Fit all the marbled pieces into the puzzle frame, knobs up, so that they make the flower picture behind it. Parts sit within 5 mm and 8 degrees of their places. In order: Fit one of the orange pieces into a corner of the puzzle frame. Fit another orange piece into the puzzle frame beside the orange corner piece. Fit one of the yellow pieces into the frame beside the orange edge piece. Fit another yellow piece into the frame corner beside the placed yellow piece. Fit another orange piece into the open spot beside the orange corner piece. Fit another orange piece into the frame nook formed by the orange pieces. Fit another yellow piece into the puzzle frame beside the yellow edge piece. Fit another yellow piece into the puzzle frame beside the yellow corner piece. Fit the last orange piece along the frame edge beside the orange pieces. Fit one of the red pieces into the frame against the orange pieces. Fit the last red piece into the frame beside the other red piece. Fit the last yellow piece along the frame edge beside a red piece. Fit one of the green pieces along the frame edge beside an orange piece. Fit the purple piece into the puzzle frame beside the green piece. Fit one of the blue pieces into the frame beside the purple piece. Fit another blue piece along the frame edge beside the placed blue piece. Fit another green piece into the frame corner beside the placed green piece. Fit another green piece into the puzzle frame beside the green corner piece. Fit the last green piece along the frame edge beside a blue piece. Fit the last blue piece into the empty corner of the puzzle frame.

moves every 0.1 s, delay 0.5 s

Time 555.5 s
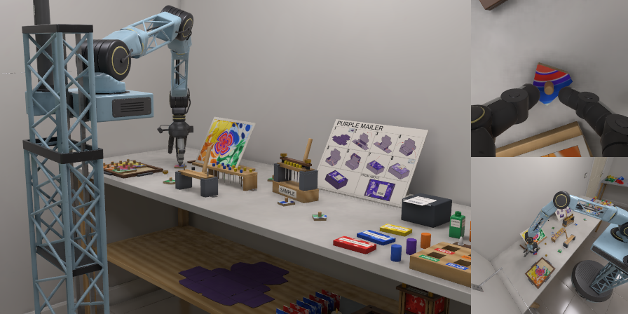C511 R431640936500600500477500597018t500477676i530625657m500519678r470624657e438487855

Rt500504498i500496504m500492496r500496503
Rt500507497i500493506m500488494r500493506
R500498500t500507497i500493506r500492506
R500492499t500508497i500492506m500488495r500492506
R496483498500501500500i500492506r500492506
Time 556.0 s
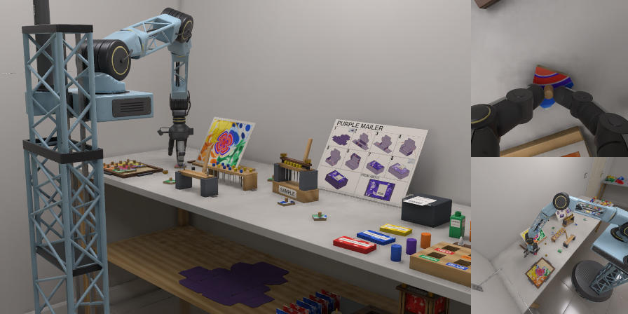C511 R431642936500600500477500597008t500482676i530625657m500514679r470624657e438489856

R490473496500504500500i500492506r500492505
R480472492500509500500i500492505r500492505
R469479486500514500500i500492505r500492505
R456490480500519500500i500493504r500492505
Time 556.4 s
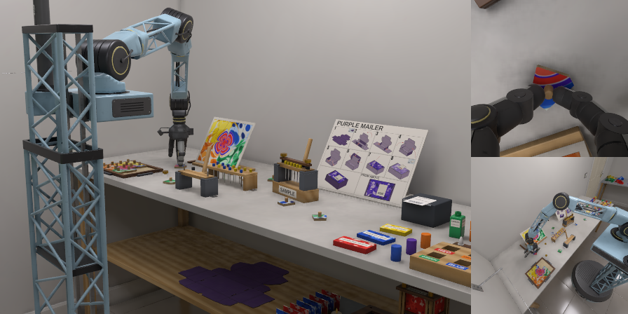C511 R431642936500600500477500597007t500483676i530619662m500513678r470618662e438489856

R445496477500523500500i500493504r500492504
R439499475499525500500r500493504
R439499474499525500500i500496502r500494503e452481504
R446500476500523500500
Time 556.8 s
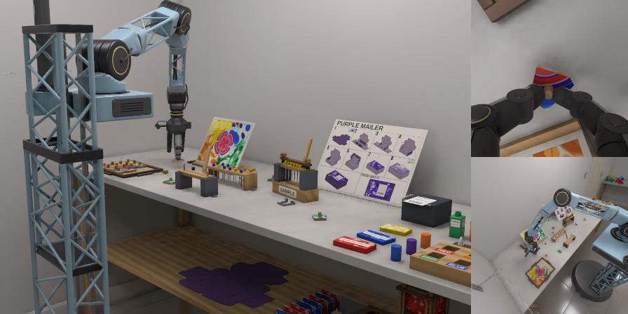C511 R428633934500600500483500598007t500483676i530609669m500513678r470608669e435480854

R456500480500519500500i500497501
R468505486499514501500
R481512492499508501500i500497501
R492516496500504500500
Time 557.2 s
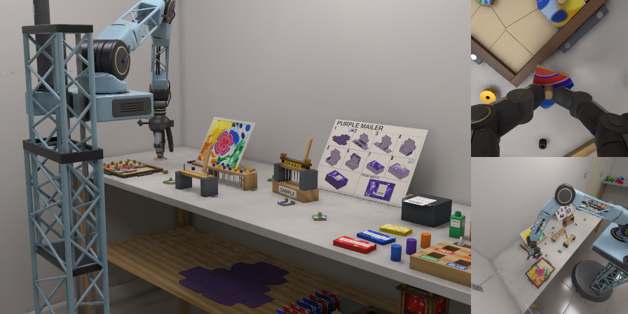C511 R410631926500600501509499600007t500483676i530602673m500513678r470600674e419469855

R497514499500501500500
R499509500
R501505500
hold
